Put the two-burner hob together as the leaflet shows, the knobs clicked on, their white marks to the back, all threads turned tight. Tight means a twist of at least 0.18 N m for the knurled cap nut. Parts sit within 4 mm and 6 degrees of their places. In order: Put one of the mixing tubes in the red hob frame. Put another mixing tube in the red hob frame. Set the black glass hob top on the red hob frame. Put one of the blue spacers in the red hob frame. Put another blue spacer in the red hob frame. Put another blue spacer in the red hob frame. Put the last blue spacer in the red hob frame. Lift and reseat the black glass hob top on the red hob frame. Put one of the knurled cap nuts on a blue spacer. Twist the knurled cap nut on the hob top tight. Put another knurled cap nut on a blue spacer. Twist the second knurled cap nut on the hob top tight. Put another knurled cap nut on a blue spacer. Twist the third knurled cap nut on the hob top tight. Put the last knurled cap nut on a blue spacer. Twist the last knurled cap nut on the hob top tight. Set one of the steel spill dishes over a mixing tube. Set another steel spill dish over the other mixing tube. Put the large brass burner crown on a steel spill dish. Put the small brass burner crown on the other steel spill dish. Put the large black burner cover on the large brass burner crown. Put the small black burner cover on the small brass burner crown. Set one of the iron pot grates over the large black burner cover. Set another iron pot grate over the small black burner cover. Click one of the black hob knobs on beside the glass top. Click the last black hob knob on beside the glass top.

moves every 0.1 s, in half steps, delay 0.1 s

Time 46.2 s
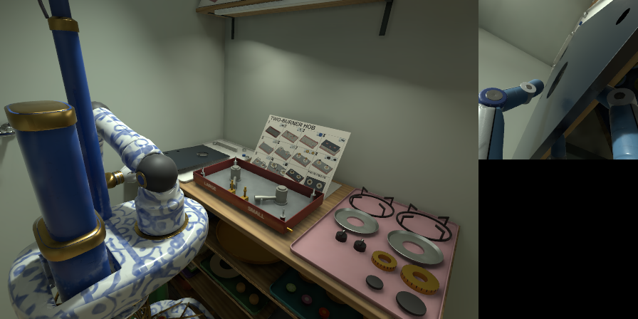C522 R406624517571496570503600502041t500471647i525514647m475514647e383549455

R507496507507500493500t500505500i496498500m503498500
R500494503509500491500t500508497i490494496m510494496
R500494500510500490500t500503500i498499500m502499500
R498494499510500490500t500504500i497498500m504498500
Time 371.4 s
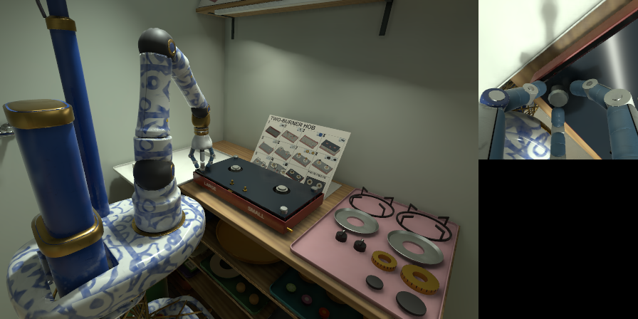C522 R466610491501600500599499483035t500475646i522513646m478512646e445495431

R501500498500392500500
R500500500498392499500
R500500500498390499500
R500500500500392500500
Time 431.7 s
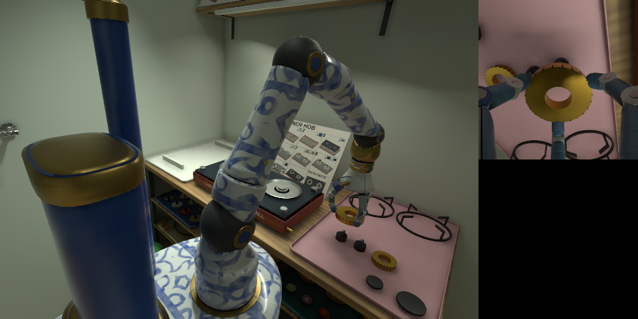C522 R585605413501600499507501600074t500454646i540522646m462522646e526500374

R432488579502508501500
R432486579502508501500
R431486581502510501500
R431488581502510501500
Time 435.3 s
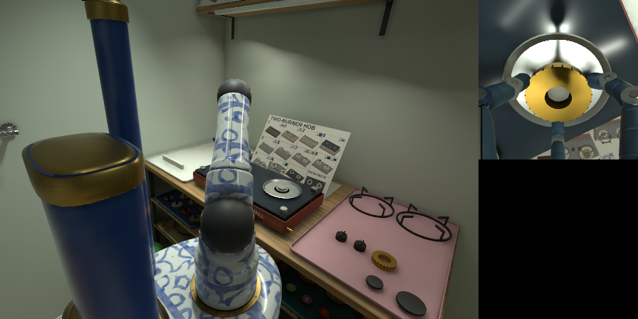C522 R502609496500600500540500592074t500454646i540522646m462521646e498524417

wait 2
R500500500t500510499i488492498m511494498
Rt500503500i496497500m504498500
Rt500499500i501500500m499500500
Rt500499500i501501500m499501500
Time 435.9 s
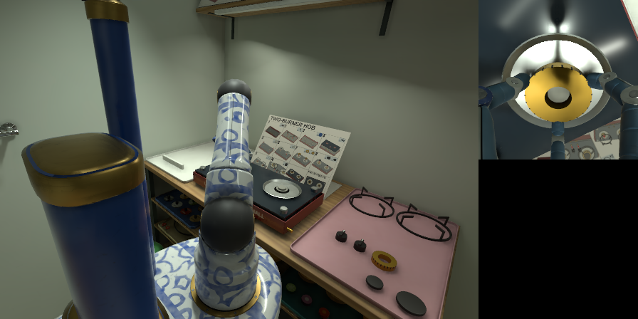C522 R502609496500600500540500592076t500453647i541523647m461522647e498524417

Rt500498500i501501500m499501500
Rt500498500i502501500m498501500
Rt500495500i505503500m494503500
Rt500495500i505503500m494504500
Rt500496500
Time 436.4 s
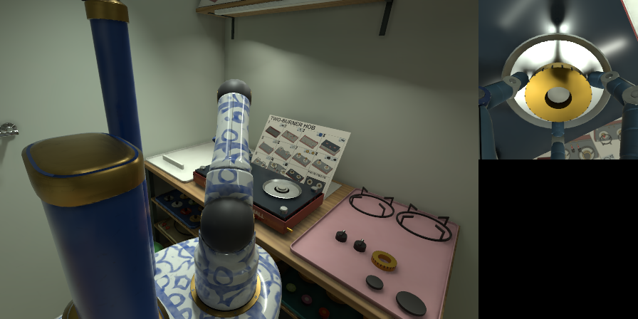C522 R502609496500600500540500592087t500448647i545526647m456525647e498524417

hold
hold
hold
R501474498t500505500i496498500m504498500
R505452494
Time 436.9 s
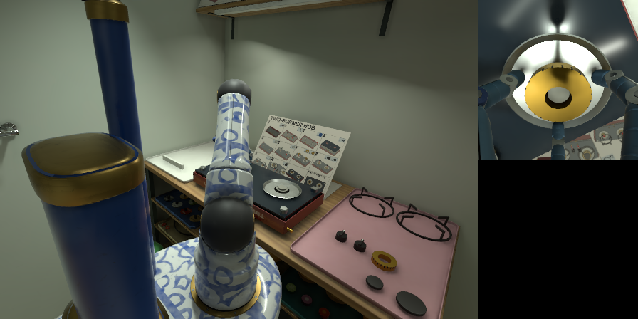C522 R502608496500600500540500592091t500447647i547527647m454527647e498523417

R527454470500504500500t500505500i496498500m504498500
R552468446500508500500t500505500i496498500m504498500
R566484429500512500500t500505500i496498500m504497500
R570498425497512500500t500501500i499500500m501500500
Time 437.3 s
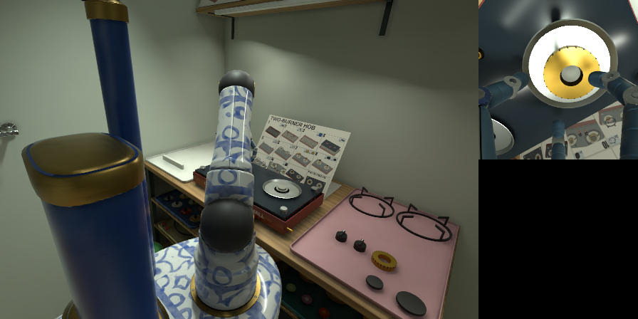C522 R510599488500600501544499590079t500453647i542524647m459524647e502513407

R571502423497512500500t500504499i494497499m506497499
R571504423500512500500t500501500i498499500m502499500
R571504423500510500500t500504500i496497500m504497500
R571504423498512499500t500499500i500500501m499500500
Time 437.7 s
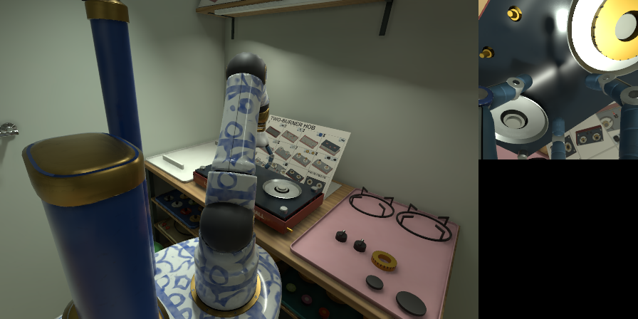C522 R526600471500600501552499585071t500456646i538522646m462522646e507505395

R571502423497512500500t500499500
R569502422497512500500i501501500
R570504425498512499500
R570504425498512499500
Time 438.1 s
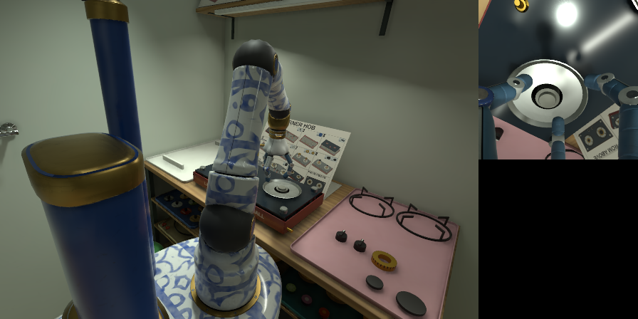C522 R541601453500600500560500580072t500456646i538522647m462522646e510500386

R571502423497512500500
R570502425497510500500
R571504423500512500500
R569504422500512500500
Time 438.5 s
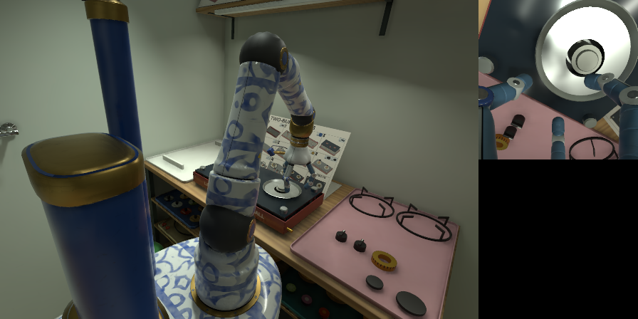C522 R557601437500600500566500575072t500456646i538522647m462522646e514498379

R568504423498512499500
R570504425498512499500
R570502425498512499500
R571504423498512499500
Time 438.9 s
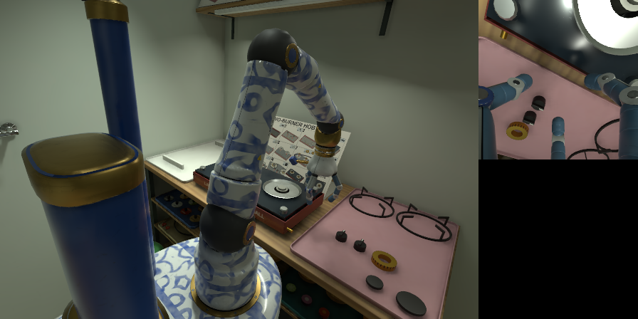C522 R575602417500600500574500567072t500456646i538522647m462522646e518498375

R570504425498512499500
R570502425498510499500
R571502423500512500500
R571504423500512500500
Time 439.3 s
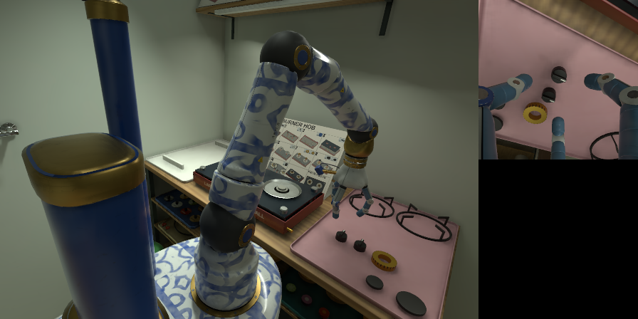C522 R589603402500600500579500562072t500456646i538522647m462522646e525500373

R570506425498512499500
R567510425498512499500
R557528435498510499500
R544546453500506497500e543526509
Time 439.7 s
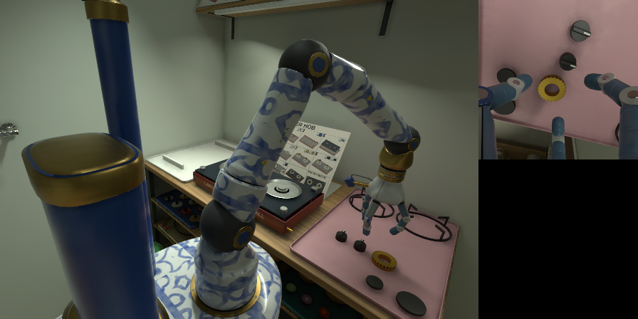C522 R606607384499600500584501554072t500456646i538522647m462522646e535504372

R525548476500504497500
R507540493
R498524499
hold
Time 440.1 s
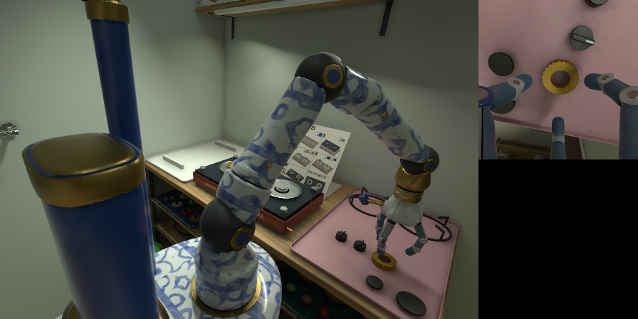C522 R609615381500600500585500552072t500456646i538522647m462522646e540507374

hold
hold
R503518502
R506536505
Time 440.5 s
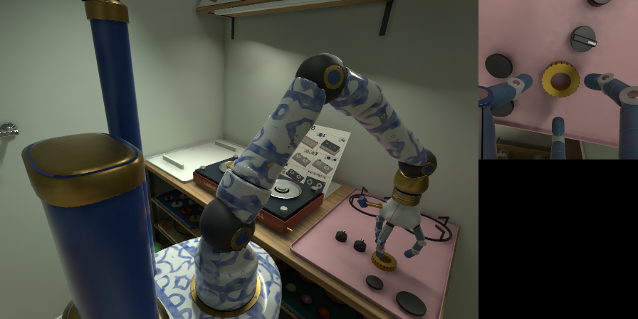C522 R609617381500600500585500552072t500456646i538522647m462522646e541508374

R506542505
R502538504
R499530502500498500500
R500520500
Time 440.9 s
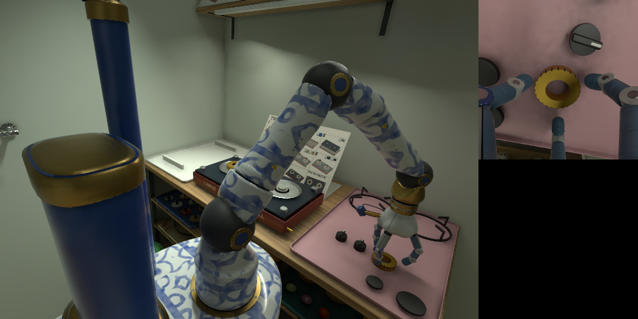C522 R610625382500600500585500552072t500456646i538522647m462522646e545512376

hold
R500502500
Rt500503500i498498500m502499500
Rt500508500i493496500m507496500
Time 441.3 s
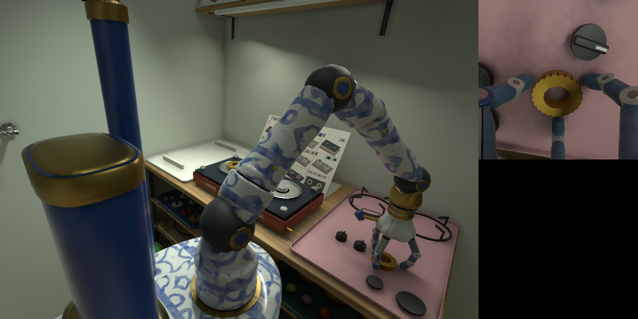C522 R610627382500600500585500553070t500457646i538522647m462522646e546512377

Rt500512500i490494500m510494500
Rt500511500i490494500m510494500
Rt500500499i498499499m501500500
Rt500503498i493496497m506497498
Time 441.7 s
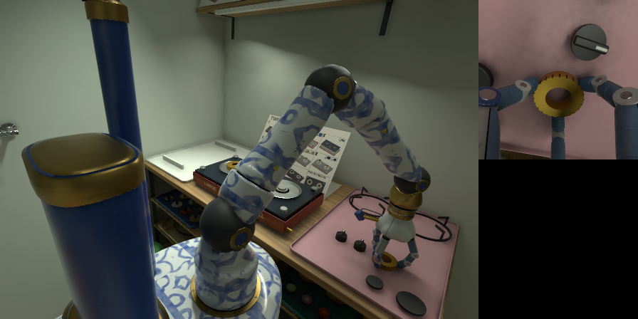C522 R610627382500600500585500553057t500464647i532519647m468518647e546512377

Rt500509496i487492494m512493495
Rt500511497i485491495m514492495
Ri487492495
hold
hold
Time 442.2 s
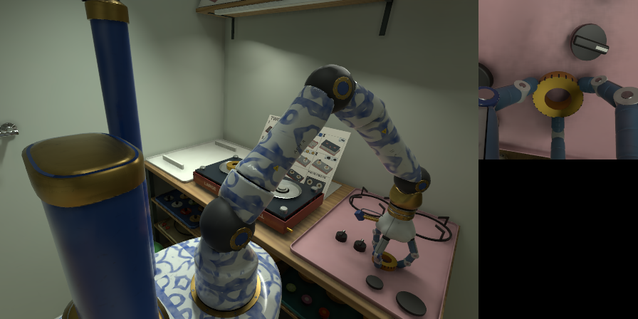C522 R610627382500600500585500553055t500464646i531517646m469517646e546512377

R498476499i487493496
R498450499
R494430505
R487420518
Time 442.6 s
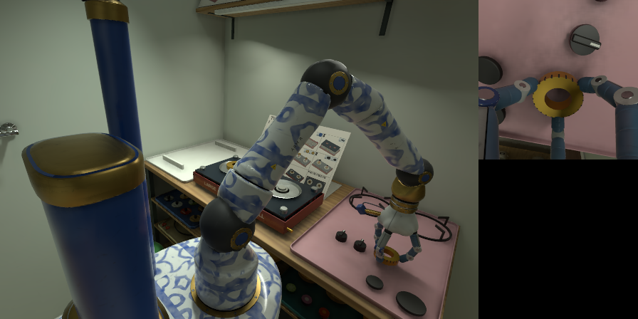C522 R609615383501600500585500553055t500464646i531518646m469517646e541508375

R469430539
R452448559500496500500
R444466570502494501500
R440476575500494503500
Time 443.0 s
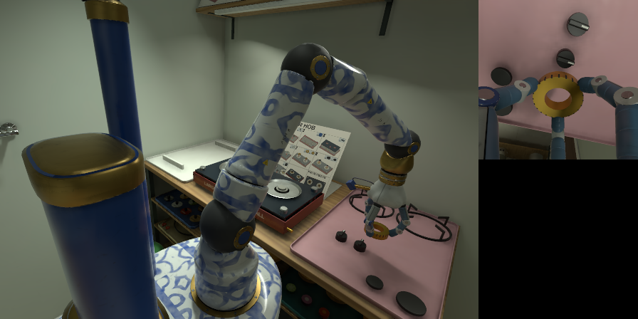C522 R598605396501600500583499555055t500464646i531518646m469517646e530502374

R439482574499494502500
R439482577500494500500
R439482577502494501500
R439482574502496501500
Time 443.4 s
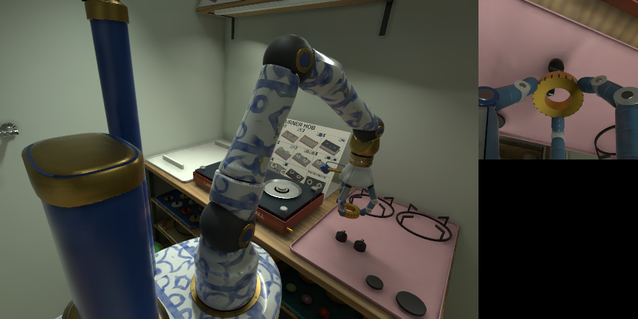C522 R586601411501600500581500559055t500464646i531518646m469517646e522500376

R439482574502496501500
R440482575502494501500i488492496
R440482575500494500500
R440482575500494500500
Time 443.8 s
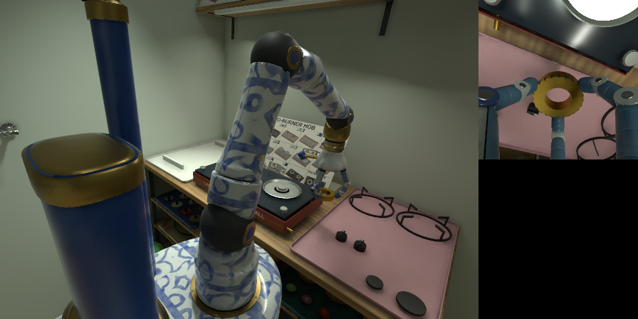C522 R570597430501600500578500562055t500464646i531517646m469517646e517499378

R439482577502494501500
R440482575502494501500
R443484572502494501500
R449490564502496501500
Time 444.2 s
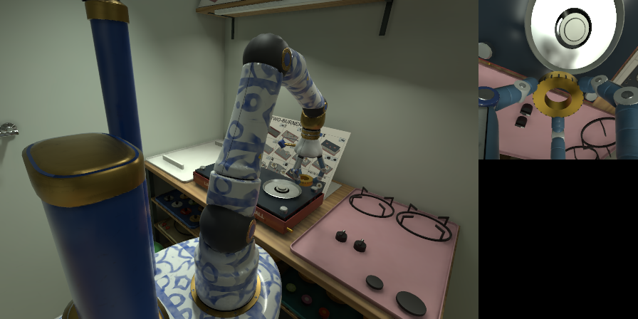C522 R559594444500600500576500565055t500464646i531517646m469517646e513500383

R463504545
R481516523500498500500
R494512508
hold
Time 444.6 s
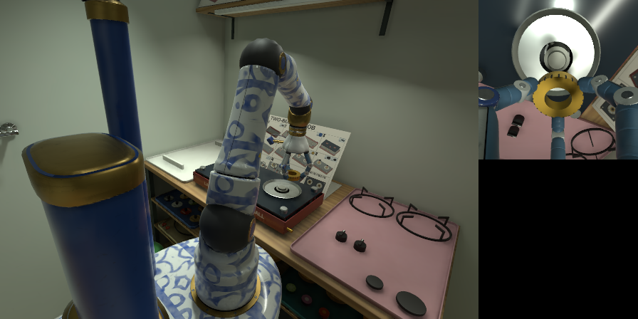C522 R553596451500600500575500566055t500464646i531517646m469517646e513501387

hold
R489512502
R476524505e489502512
R470530508498500499500m512492496
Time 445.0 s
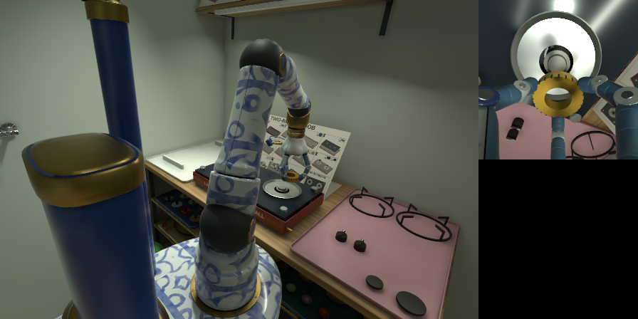C522 R551599451500600500575500566055t500464646i531517646m469517646e512502388

R470532508
R479528505498500499500
R489524502
R497518500
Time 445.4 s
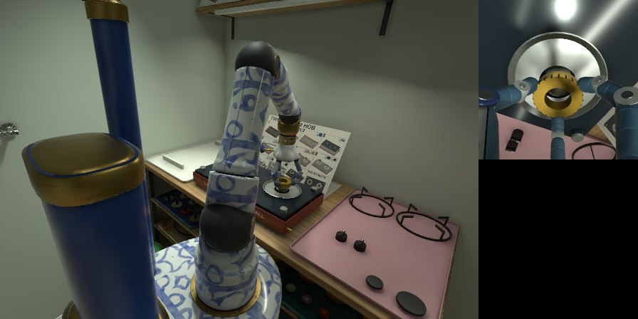C522 R546605452501600498575500566055t500464646i531517646m469517646e510503391

R500514500
R500510500
R500508500
hold
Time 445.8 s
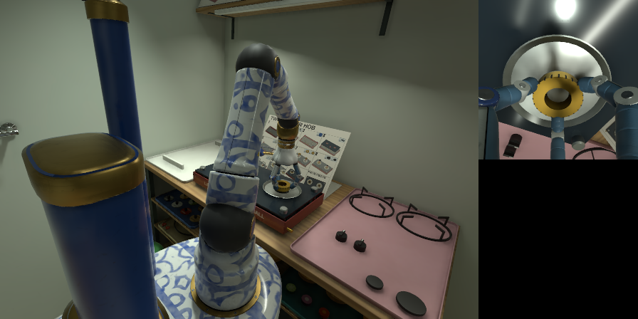C522 R546608453501600498575500566055t500464646i531517646m469517646e511504392

hold
R498500499
hold
hold
hold
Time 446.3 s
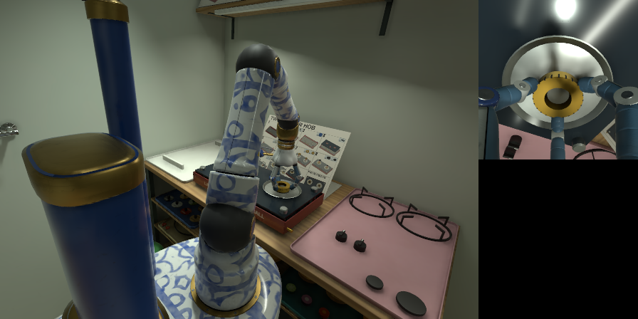C522 R546608452501600498575500566055t500464646i531517646m469517646e511504392

Rt500505499i494496499m506496498
Rt500501500i499500500m501500500
Rt500499500i501500500m499500500
Rt500498500i501501500m499501500
Rt500498500i502501500m498501500
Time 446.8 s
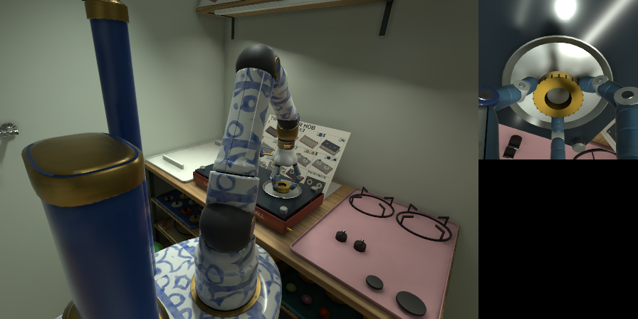C522 R546608452501600498575500566058t500463646i532518646m468518646e511504392

Rt500497500i502501500m498501500
Rt500495500i505503500m495503500
Rt500495500
hold
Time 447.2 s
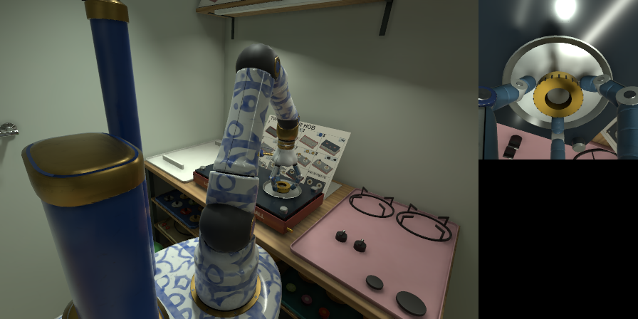C522 R546608453501600498575500566066t500459646i535520646m464520646e511504392

Rm498502500
Ri501501500
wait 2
R501478498
R501456498
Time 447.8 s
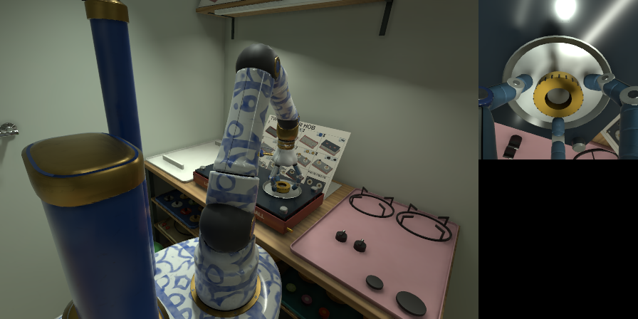C522 R546608452501600498575500566071t500456646i538522646m462522646e511503391

R500454500
R500462500
R500478500
hold
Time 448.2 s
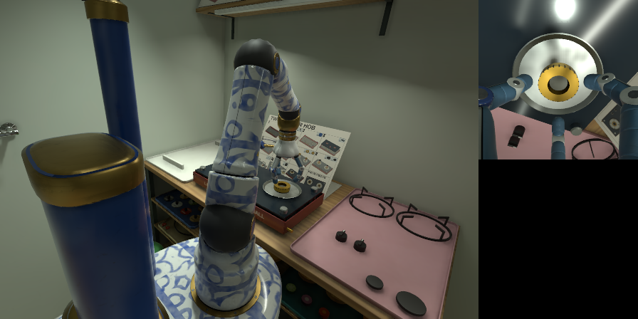C522 R546599452501600499575500566071t500456646i538522646m462522646e510501388

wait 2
Rt500499501i501500501m500500501
Rt500494502i505503502m495503502
Rt500485503i516509503m485509503
Rt500473502i524514502m477513502
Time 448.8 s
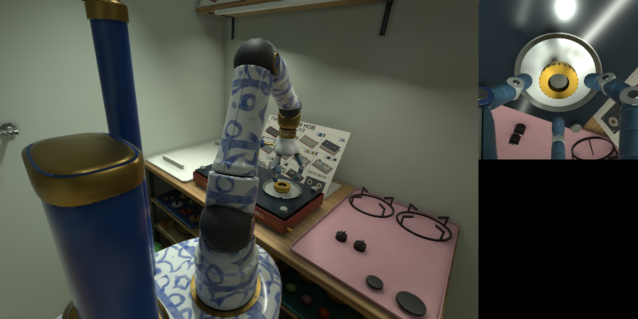C522 R546598452501600498575500566078t500453648i541523648m459524648e510501388

Rt500472499i525514499m475514499
Rt500478498i519511497m481511497
hold
Rt500494498
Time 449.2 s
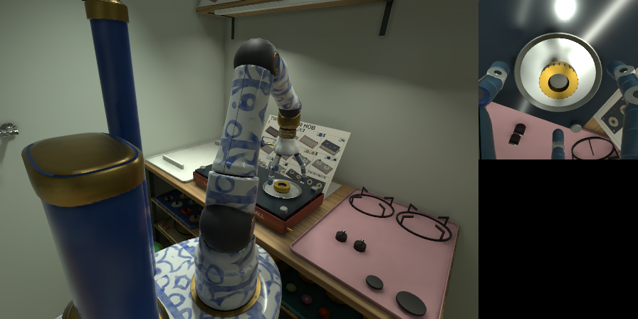C522 R546598452501600498575500566141t500421648i568539648m432539648e510501388

Rt500498499
R501496498t500505500i498499500m502499500
R503478492t500513500i493496500m507496500
R510464483500498500500i490494500m510494500
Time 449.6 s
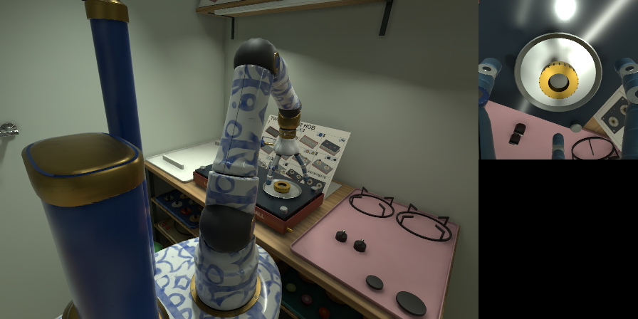C522 R546598452501600498575500566142t500421647i569540647m431540647e509501387

R527480453500488500500t500509499i491495499m510495499
R542504425500480500500t500506499i491495499m509495499
R550514410499478502500t500505500i491495500m510494500
R553516410499478502500t500505500i490494500m511494500
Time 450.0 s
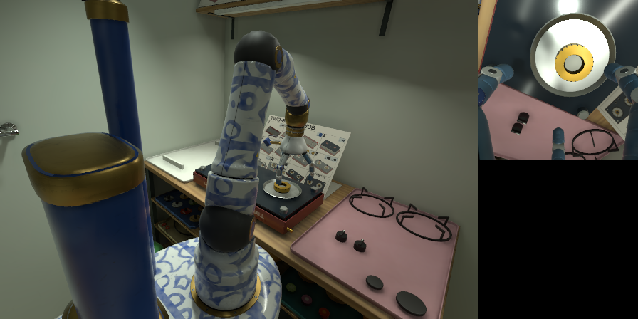C522 R555595437501600499566500575112t500435646i556532646m445532646e511497378

R553518410500478500500t500505500i489494500m511493500
R551518409498478499500t500507500i490494500m511494500
R551518409497478500500t500508500i490494500m511494499
R550518410497480500500t500508500i491495499m504497500
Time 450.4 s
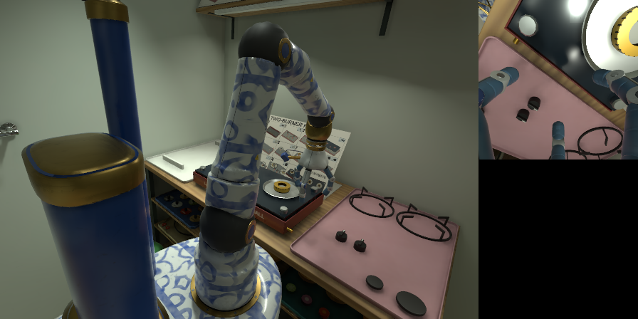C522 R565599420501600500554500584091t500441646i545526647m457525646e513496371

R551518409497480500500t500508500i496498500m504497499
R550516410498478499500t500509500i496498499
R552518412500478500500t500510499i498499499m503499499
R553518410500478500500t500502500i494496498m506497499
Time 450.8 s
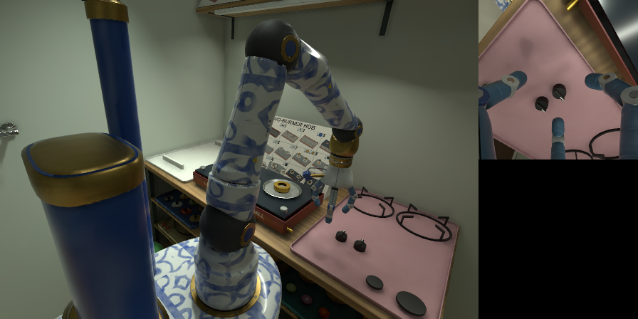C522 R578604397500600500537500593073t500454646i538522646m462522645e516496367

R551518409498478499500t500501501i499500500m501500500
R551518409497478500500t500502499
R552518412497478500500
R553518410498478499500
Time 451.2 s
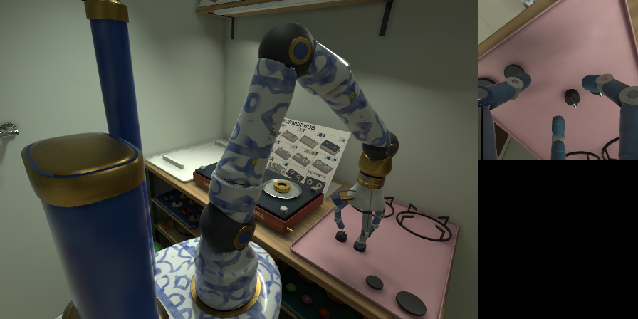C522 R588607379499600500523500597069t500456646i536521645m464521645e524497365

R551516409498478499500
R550516410498478499500
R550520415498478499500
R545522424500478500500
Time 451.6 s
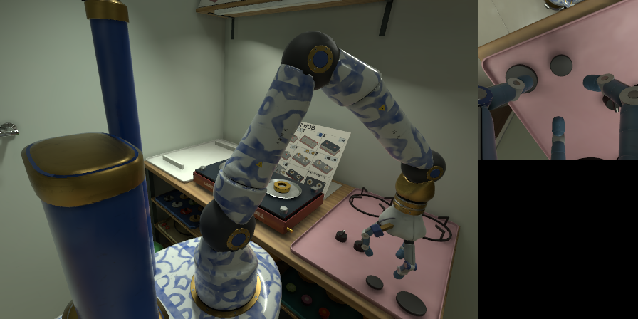C522 R600611359500600500505500600069t500457645i536522646m463521645e535501361

R532526446
R516526472498496499500
R507516490
hold
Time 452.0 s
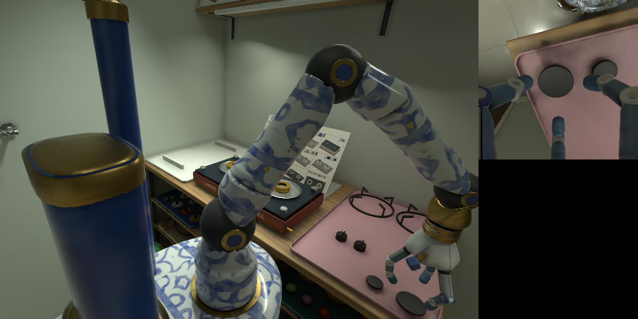C522 R606617349499600500497500600069t500457645i537522646m463521645e542505359

hold
hold
hold
R502518501
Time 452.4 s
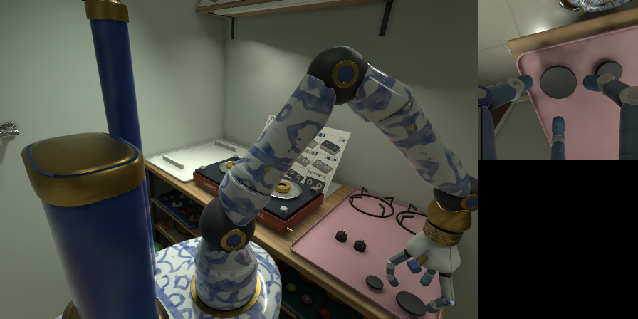C522 R606617349500600500497500600069t500457645i537522646m463521645e542505359

R505536504
R506540502
R502534501
R500526500
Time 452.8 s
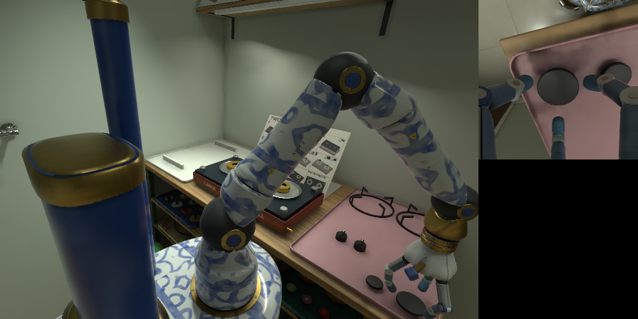C522 R607625349500600500497500600069t500457645i537522646m463521645e547508360

R500520500t500503497i498499497m502499497e510508507
R500512500t500502500i499499500m502499500
R500508500t500505499i494496499m506496499
R500506500t500502497i499499498m501499498
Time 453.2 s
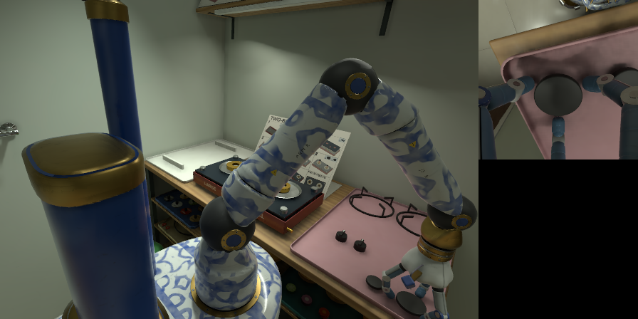C522 R607628349500600500497500600065t500460644i535521644m465521644e548509361

R500508500t500503499i496497499m504497499
R501508498t500505499i492495498m507496498
Rt500509497i488493496m511494496
Ri488493496m510494495
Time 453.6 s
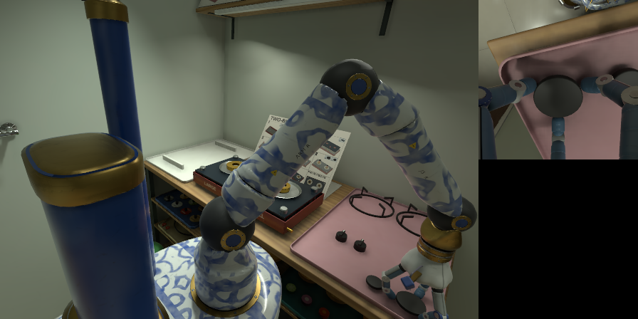C522 R607629349500600500497500600056t500464643i532519642m470518642e549510361

Rm509495496
Ri490494497m508495497
Ri491494497
hold
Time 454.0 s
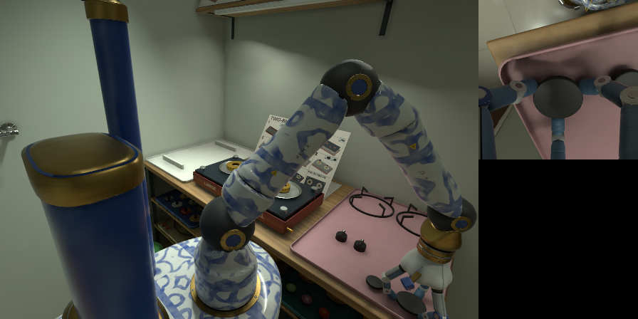C522 R607629349499600500497500600055t500464641i531518641m470517641e549510361

hold
R500478500
R496454505
R480444528
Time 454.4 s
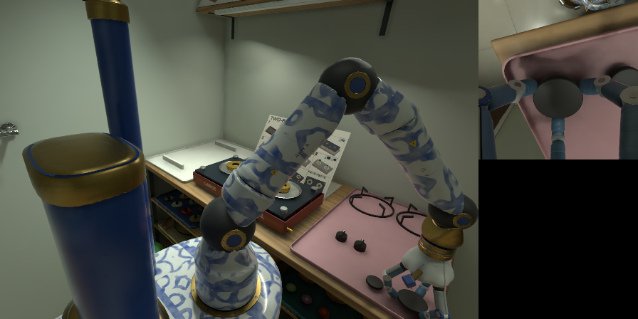C522 R606622350500600500497500600055t500464641i531518641m470517641e546508361

R466446554
R454460573500500500500
R446474582
R443482585
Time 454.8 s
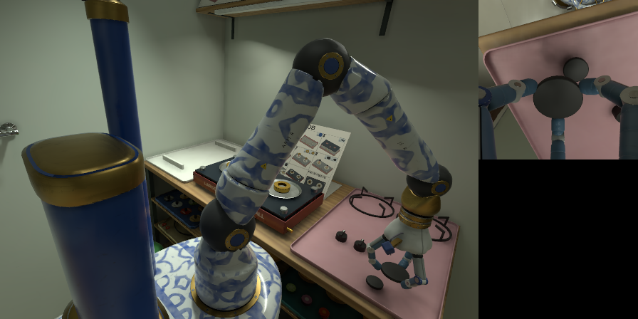C522 R595615367500600500497500600055t500464641i531518641m470517641e533501364

R445484586
R444484588502500501500
R444484588
R445484586
